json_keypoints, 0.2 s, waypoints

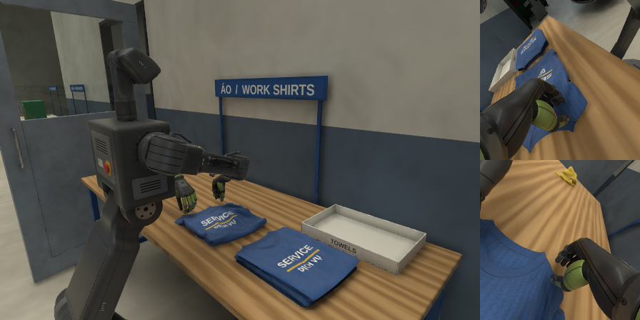R 490 190 54, 1 1 -100, 4 100 1, 26, tips 15 26 125, 21 67 126, 4 67 126, -13 67 121, -28 70 109. L 288 193 53, 0 0 -100, -2 100 0, 26, tips 15 -26 124, 21 -67 125, 4 -67 125, -12 -67 122, -27 -69 110. Base. Camera -290 -934 619, 61 75 -26, 77 -64 -3
{"right": {"points": [489.1, 188.6, 174.0, 488.8, 166.8, 53.8, 490.5, 212.6, 54.2], "thumb": [15.3, 26.3, 124.6], "index": [20.9, 67.0, 125.6], "middle": [3.6, 67.2, 125.8], "ring": [-12.6, 67.5, 121.4], "little": [-27.9, 69.7, 109.3]}, "left": {"points": [287.5, 192.2, 173.4, 287.6, 215.5, 53.5, 288.4, 169.7, 53.3], "thumb": [15.3, -26.3, 124.2], "index": [21.0, -67.4, 125.4], "middle": [4.2, -67.0, 125.1], "ring": [-12.1, -67.4, 121.7], "little": [-27.5, -69.3, 109.6]}, "base": [0.0, 0.0, 0.000]}

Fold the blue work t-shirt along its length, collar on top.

{"right": {"points": [499.4, 178.8, 183.6, 499.1, 156.8, 63.4, 500.8, 202.9, 63.8], "thumb": [14.7, 26.2, 125.0], "index": [20.8, 66.4, 125.8], "middle": [3.6, 67.4, 125.8], "ring": [-12.7, 67.7, 121.4], "little": [-27.8, 69.9, 109.2]}, "left": {"points": [278.7, 186.3, 182.3, 278.6, 209.8, 62.4, 279.4, 163.6, 62.2], "thumb": [15.2, -25.9, 124.2], "index": [21.3, -66.9, 124.8], "middle": [4.3, -67.1, 125.1], "ring": [-12.1, -67.7, 121.8], "little": [-27.4, -69.5, 109.6]}, "base": [-0.1, -0.2, 0.000]}
